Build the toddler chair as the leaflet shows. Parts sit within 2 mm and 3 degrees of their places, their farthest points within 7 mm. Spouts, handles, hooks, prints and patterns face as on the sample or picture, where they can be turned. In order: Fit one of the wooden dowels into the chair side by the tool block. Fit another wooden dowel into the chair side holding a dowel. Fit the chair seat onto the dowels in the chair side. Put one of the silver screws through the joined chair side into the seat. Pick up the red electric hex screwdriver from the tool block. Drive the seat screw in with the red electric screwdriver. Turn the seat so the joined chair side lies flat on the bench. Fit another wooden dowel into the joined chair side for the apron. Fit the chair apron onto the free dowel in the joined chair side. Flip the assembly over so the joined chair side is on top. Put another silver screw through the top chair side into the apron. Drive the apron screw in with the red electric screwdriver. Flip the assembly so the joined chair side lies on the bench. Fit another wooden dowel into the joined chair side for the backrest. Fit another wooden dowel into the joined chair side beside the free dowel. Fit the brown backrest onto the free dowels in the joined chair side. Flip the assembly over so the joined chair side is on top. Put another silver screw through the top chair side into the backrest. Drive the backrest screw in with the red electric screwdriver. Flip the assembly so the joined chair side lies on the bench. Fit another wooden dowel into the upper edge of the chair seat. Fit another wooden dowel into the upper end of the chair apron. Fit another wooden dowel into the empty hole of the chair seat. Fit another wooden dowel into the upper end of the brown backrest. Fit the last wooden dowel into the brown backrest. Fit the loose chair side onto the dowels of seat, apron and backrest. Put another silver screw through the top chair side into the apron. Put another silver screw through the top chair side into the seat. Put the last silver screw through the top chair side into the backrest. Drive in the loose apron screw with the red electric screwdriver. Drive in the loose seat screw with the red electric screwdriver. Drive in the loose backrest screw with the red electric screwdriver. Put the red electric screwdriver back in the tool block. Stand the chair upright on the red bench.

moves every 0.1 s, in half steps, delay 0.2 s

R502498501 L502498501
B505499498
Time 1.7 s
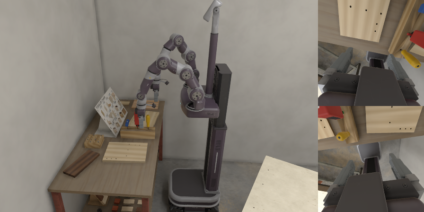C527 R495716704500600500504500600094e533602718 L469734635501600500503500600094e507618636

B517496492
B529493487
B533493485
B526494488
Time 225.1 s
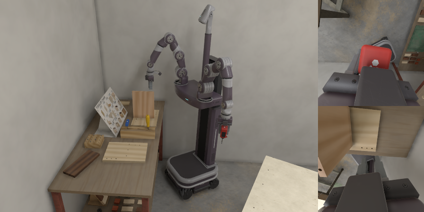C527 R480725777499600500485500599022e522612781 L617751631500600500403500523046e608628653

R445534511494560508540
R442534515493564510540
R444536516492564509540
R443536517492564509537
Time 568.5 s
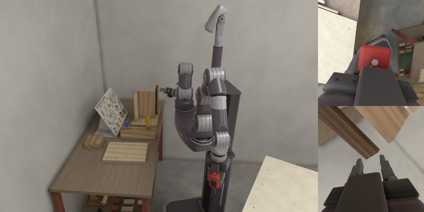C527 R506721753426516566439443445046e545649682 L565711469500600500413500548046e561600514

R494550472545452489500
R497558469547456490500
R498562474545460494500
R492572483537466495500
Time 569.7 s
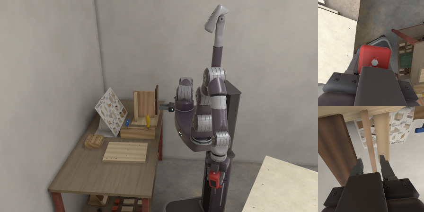C527 R500755746400499509491500400046e552703697 L565711470500600500413500549046e561600514

hold
hold
hold
R496500499
hold
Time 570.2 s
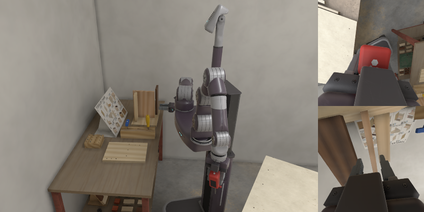C527 R500755746401500510490500401046e552703697 L565711470500600500413500549046e561600514

hold
hold
R491498499
R481498499
R467498500
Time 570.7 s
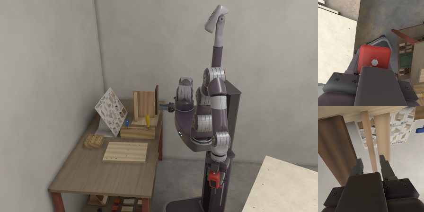C527 R499755746401500510490500401046e552703697 L565711470500600500413500549046e561600514

R454496501
R441496502
R433498503
R435498505
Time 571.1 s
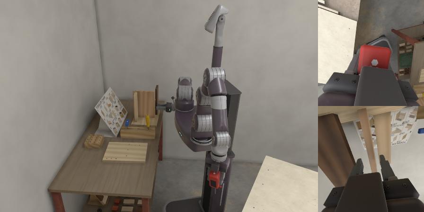C527 R494755746401500510490500401046e548702697 L566711470500600500413500548046e561600514

R442498505
R452498504
R465500503
R480500501
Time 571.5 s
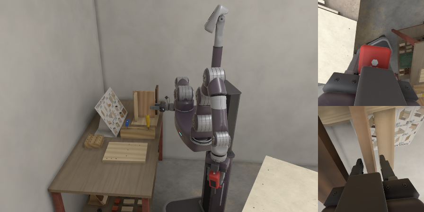C527 R479755747401500510490500401046e539703697 L565711470500600500413500549046e561600514

R490498501
hold
hold
hold
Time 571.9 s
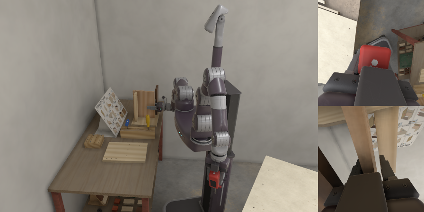C527 R473755748401500510490500401046e536703697 L565711470500600500413500549046e561600514

hold
R500500500500500500460
R500500500500500500460
R499498497500500500460
R499498497
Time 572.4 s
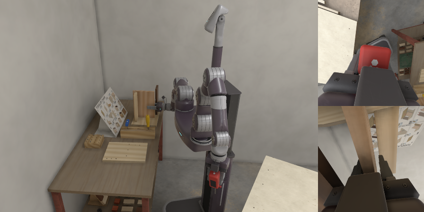C527 R473755748401500510490500401025e536703697 L565711470500600500413500549046e561600514

hold
hold
R498494499
R498488499
R500476500
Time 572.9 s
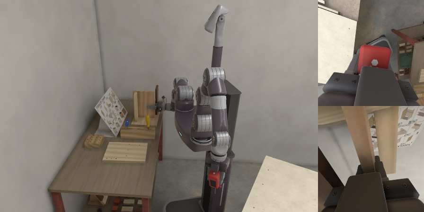C527 R473755748400500510490499400022e536703697 L565711470500600499413500549046e561600514

R500462500
R500448500
R501436498
R503434499498498506500
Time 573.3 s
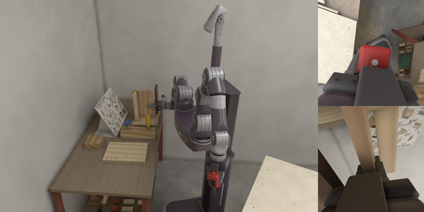C527 R473752748401503511489498401022e536699698 L565711470500600499413500548046e561600514

R503436499490498508500
R501436498479500510500
R499434497470498509500
R499436497465498510500
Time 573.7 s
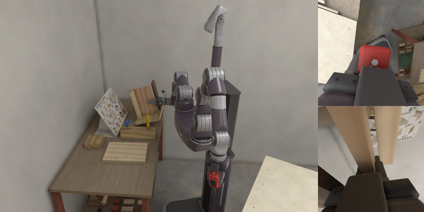C527 R473741748401503511489490401022e536688698 L565711470500600499413500549046e561600514

R501438498462500511500
R501444498462500511500
R501452498460498509500
R501460498460500509500
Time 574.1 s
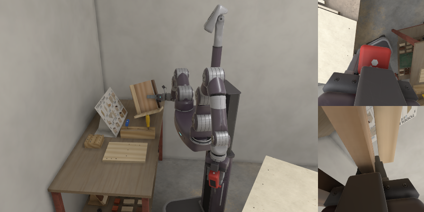C527 R473732748401503510490463408022e536676699 L565711470500600499413500549046e561600514

R501468498459500511500
R501474498457500510500
R501480498456500509500
R503484499457500507500
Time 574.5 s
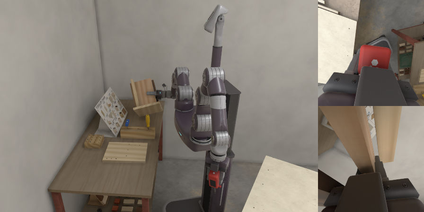C527 R473725748400501509492431428022e536670700 L565711470500600499413500549046e561600514

R501488498456500509500
R503488499455500511500
R503488499455500511500
R503488499454500508500
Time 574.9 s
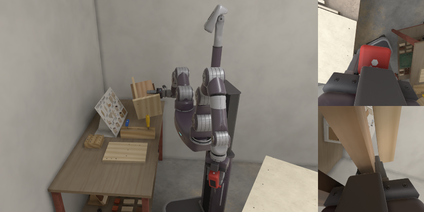C527 R473724748400502509494411455022e536668701 L565711470500600499413500549046e561600514

R501490498453500510500
R503490499451502508500
R502490501451502508500
R502488501450502510500
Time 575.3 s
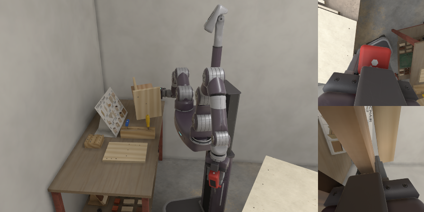C527 R473724749400501509498401486022e536668702 L565711470500600499413500549046e561600514

R502490501447502511500
R502490501448502509500
R503488502450500510500
R502490501450500510500
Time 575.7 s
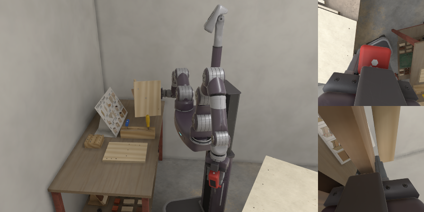C527 R474723750400501509501402522023e536668703 L565711470500600499413500549046e561600514

R502490501450502507500
R502488501450502507500
R503488502448502509500
R503492502448502509500
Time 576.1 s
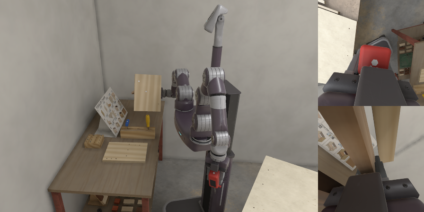C527 R474723751400500509504416554023e536668705 L565711470500600499413500549046e561600514

R501496503450502507500
R501500503452502507500
R502508501451502508500
R503514499453500510500
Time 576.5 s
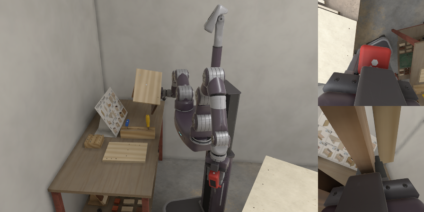C527 R474724752400501509507441580022e536669706 L565711470500600499413500549046e561600514

R503520499453500510500
R502528501456502509500
R502532501457502507500
R501530498464502507500
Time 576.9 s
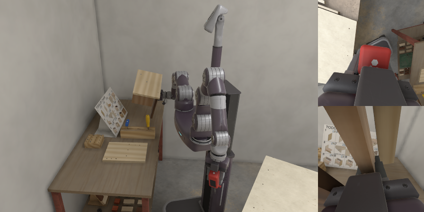C527 R474730753400500508508474596022e536674707 L565711470500600499413500549046e561600513

R501524498472502506500
R502514497484500506500
R502504497492500504500
R502496497
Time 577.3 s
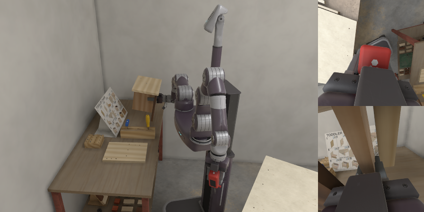C527 R474738754400501509509498600022e536682708 L565711470500600499413500549046e561600513

hold
hold
hold
hold
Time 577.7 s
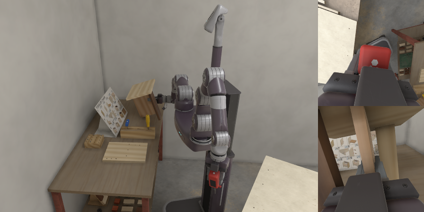C527 R474740754400502509509501600022e536684708 L565711470500600499413500548046e561600513

hold
hold
hold
R499494497499500504500
R499496497500500507500
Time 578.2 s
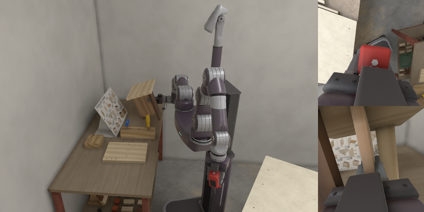C527 R474740754400501509509501600022e536684708 L565711470500600499413500549046e561600514

R499500497499502509500
R498504496501502510500
R495510497501500513500
R495514497499500512500
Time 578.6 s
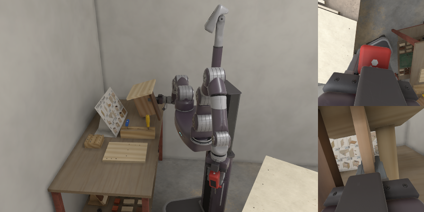C527 R475740754400498509509501600022e537686708 L565711470500600499413500549046e561600514

R495516497499502509500
R495518497498502506500
R495520497499500504500
R492522497498500503500
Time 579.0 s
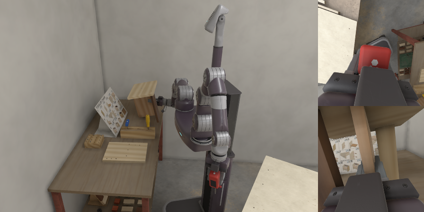C527 R475742754401488509509501600022e537695707 L566711470500600500413500549046e561600514

R492524497497500501500
R492526497497500498500
R492526497
R491522496496502495500
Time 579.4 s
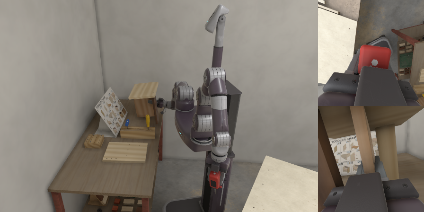C527 R475744754402481508509500600022e537704704 L566712469500600500413500549046e561600514

R492516497
hold
R491510499
R491510499
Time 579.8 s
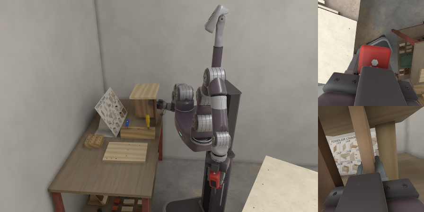C527 R475747753403479509509501600022e536708703 L566711470500600500413500549046e561600514

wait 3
R494508498497500493500
R494506498498500496500
R494500498
R496496499497500498500
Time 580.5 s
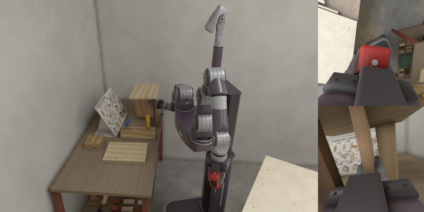C527 R475747753403479509509501600022e537709702 L566711470500600500413500549046e561600514

R498494499498500499500
R499492497499500502500
hold
hold
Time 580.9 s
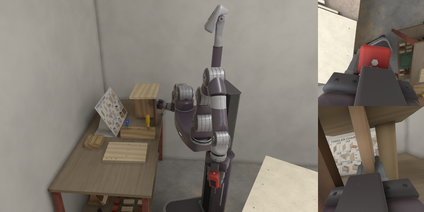C527 R475747754403479509509501600022e537708703 L565711470500600499413500548046e561600514

R499498497503500499524
hold
hold
hold
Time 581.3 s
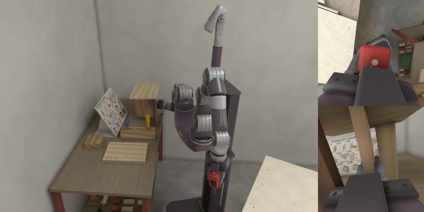C527 R475747754403479509509500600024e537708703 L565711470500600499413500548046e561600514

hold
hold
hold
hold
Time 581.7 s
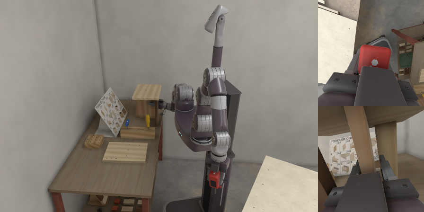C527 R475747754403479509509500600046e537708703 L565711470500600500413500549046e561600514

hold
hold
R508502498
R519504496
R537506495
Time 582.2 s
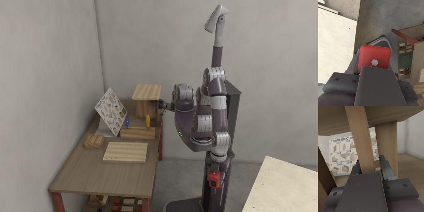C527 R475747754403480509509500600046e537708703 L565711470500600500413500549046e561600514

R552508494
R568512492
R578516492
R580516491
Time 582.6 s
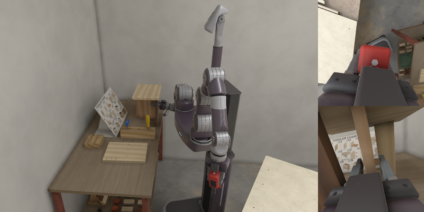C527 R483749753403480509509500600046e541709702 L565711470500600500413500549046e561600514

R578514492e544536474
R570514492
R558510493
R539508495
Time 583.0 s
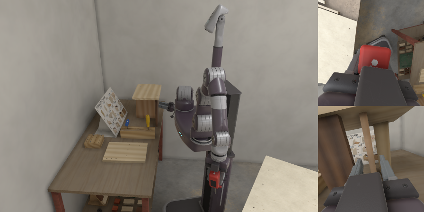C527 R501753751403480509509500600046e552715699 L565711470500600499413500548046e561600514

R524504497e509526479
R509500497
hold
hold
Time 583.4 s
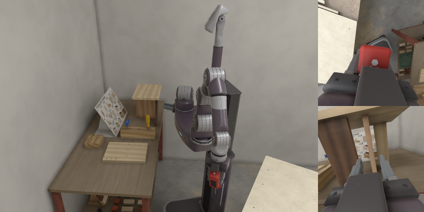C527 R510755750403480509509500600046e556722694 L566711470500600500413500548046e561600514

hold
R506492506500502500500e506486506
R516482513500504500500e512468518
R528464523500506500500e520450528 Le501502503
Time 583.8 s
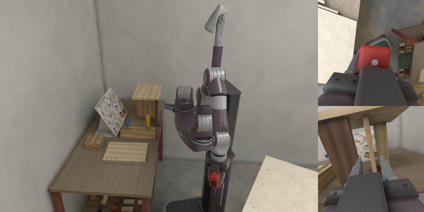C527 R511754750403479509509500600046e557723694 L565711470500600500413500549046e561600514

R537448534498508499500e527438535
R546434547494514501500
R547424555492518502500
R540420563486524503500
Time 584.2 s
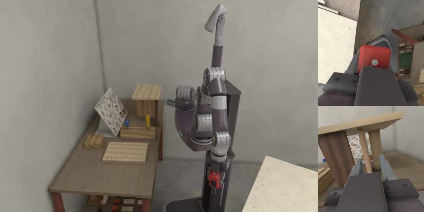C527 R518746757403479515515501599046e561712699 L565711470500600499413500549046e561600514

R531416569482532505500
R526416573477538506500
R525420574474542507500
R524432569472546506500
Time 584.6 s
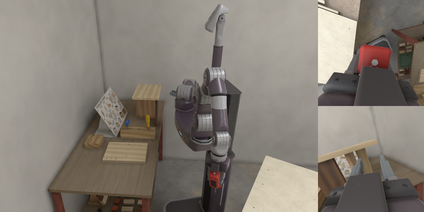C527 R527728771410480538536514592046e566692705 L566711470500600499413500548046e561600514

R523446559472550503500
R519466544472554498500
R516486527471554493500
R513506506471552483500
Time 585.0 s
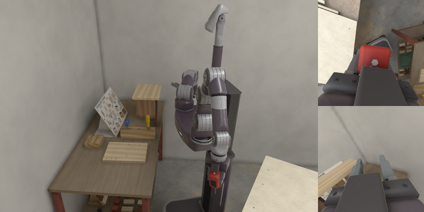C527 R533715786430489571565533569046e564668707 L566711470500600499413500549046e561600514

R513520487470548473500
R515530469469542463500
R514536454467532456500
R509540439463520451500
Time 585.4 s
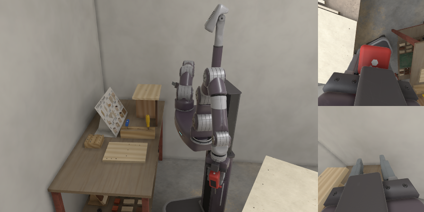C527 R536717786463515591590532531046e555649704 L565711470500600499413500549046e561600514

R505542427461510450500
R499540418460500452500
R489536411458492455500
R478532404455486463500
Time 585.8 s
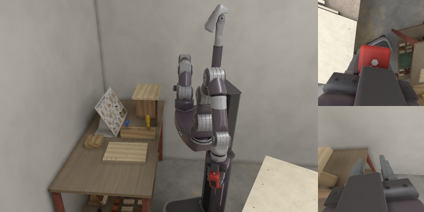C527 R539726771486549586599503514046e547635697 L565711470500600499413500549046e561600514

R469528398451482472500
R460522397453480481500
R454518395454480486500
R447512395456478490500
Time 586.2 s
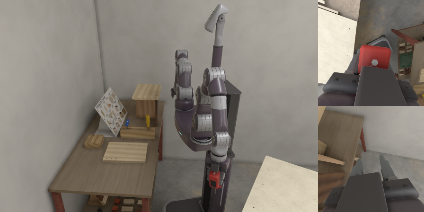C527 R534733749494578563595485527046e540625690 L565711469500600499413500549046e561600514

R442504399458476491500e466468480 Le499502502
R438498401462472492500
R437496403465468491500
R443490402467464488500
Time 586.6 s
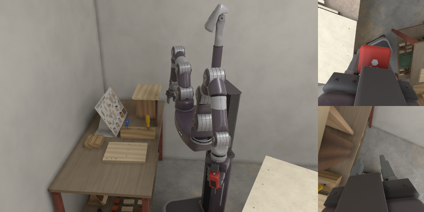C527 R523735725493594534588490546046e533617684 L565712469500600500413500549046e561600514

R444486400470458487500
R439484404474454488500
R437484415481452489500
R436488434486456493500
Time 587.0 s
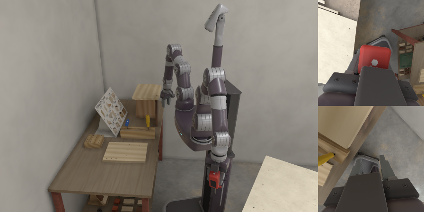C527 R512733703496599510571496570046e525611676 L565711469500600499413500549046e561600514

R437494454491464496500
R448498473496474499500
R466500487497482501500
R481500497
